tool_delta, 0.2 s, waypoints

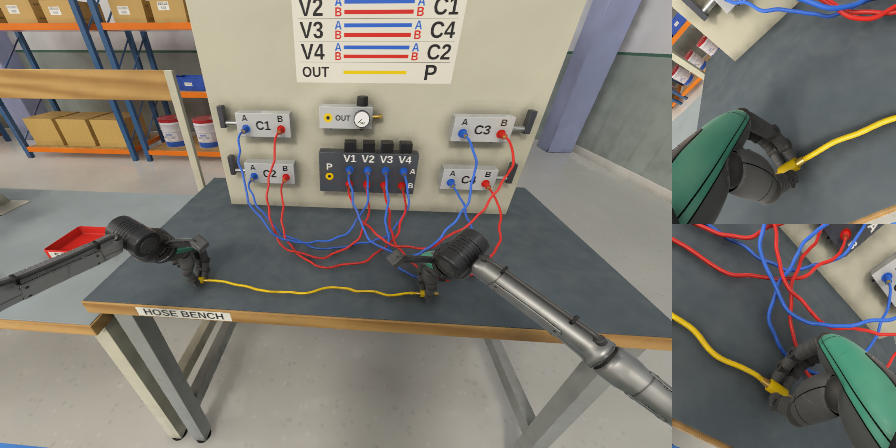R 208 478 456, 8 100 -1, 7 0 100, 9, tips 16 35 124, 24 59 125, 7 59 125, -10 43 56, -22 42 51. L -329 477 500, 0 100 0, -4 0 -100, 9, tips 14 -34 124, 24 -58 125, 6 -59 125, -10 -43 56, -22 -41 51. Base. Head 0 28. Camera 499, 0 54 84, 100 0 0

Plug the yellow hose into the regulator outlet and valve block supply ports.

R500500503500500500491t502519493i499492497m499491496r500499500l500500500 L500500503500500500491t503481494i498510496m500509496r500500499l500500500 B500500500
